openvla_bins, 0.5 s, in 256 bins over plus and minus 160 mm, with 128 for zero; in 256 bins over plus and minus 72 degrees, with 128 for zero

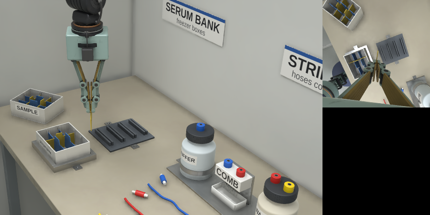R -218 -9 1498, -3 88 47, 99 -2 11, 1. Camera 1667, 4 -88 -46

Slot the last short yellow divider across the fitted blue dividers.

94 142 99 124 194 163 0
